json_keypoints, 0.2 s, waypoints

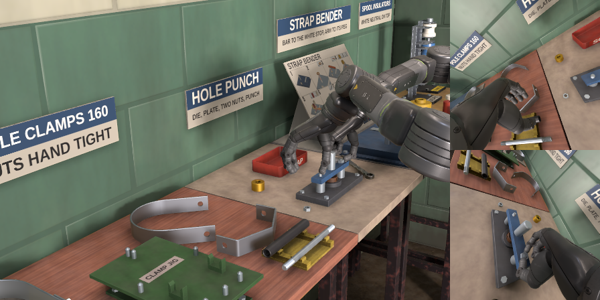R 524 -110 57, 1 0 -100, 80 60 1, 6, tips 19 31 106, 19 61 107, 6 43 70, -10 40 61, -21 39 55. L 536 188 153, 0 0 -100, -100 0 0, 46, tips 15 -16 125, 21 -77 126, 4 -78 125, -13 -78 122, -27 -80 109. Base. Camera 247 1334 606, 37 -87 -33, -92 -38 -4
{"right": {"points": [522.5, -109.3, 177.5, 513.3, -117.3, 57.4, 533.9, -101.8, 57.5], "thumb": [18.9, 31.2, 106.4], "index": [18.7, 60.8, 107.2], "middle": [6.2, 43.3, 69.9], "ring": [-9.7, 39.7, 61.1], "little": [-21.1, 39.0, 55.1]}, "left": {"points": [535.9, 188.0, 273.2, 502.9, 188.2, 153.2, 569.2, 188.4, 153.2], "thumb": [15.5, -16.4, 124.7], "index": [20.9, -77.5, 125.7], "middle": [4.1, -77.9, 125.3], "ring": [-12.6, -78.5, 121.8], "little": [-27.4, -80.1, 109.3]}, "base": [0.0, 0.0, 0.000]}

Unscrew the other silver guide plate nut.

{"right": {"points": [523.8, -108.8, 177.3, 509.5, -113.1, 57.3, 538.2, -104.6, 57.3], "thumb": [17.9, 28.2, 106.4], "index": [18.5, 63.2, 107.1], "middle": [6.1, 43.3, 69.5], "ring": [-9.9, 39.9, 59.6], "little": [-20.7, 38.9, 55.3]}, "left": {"points": [536.4, 188.8, 272.6, 503.1, 189.0, 152.6, 570.0, 189.2, 152.7], "thumb": [15.5, -15.8, 124.7], "index": [20.9, -77.6, 125.7], "ring": [-12.6, -78.9, 121.8], "little": [-27.3, -80.7, 109.1]}, "base": [0.1, 0.0, 0.000]}
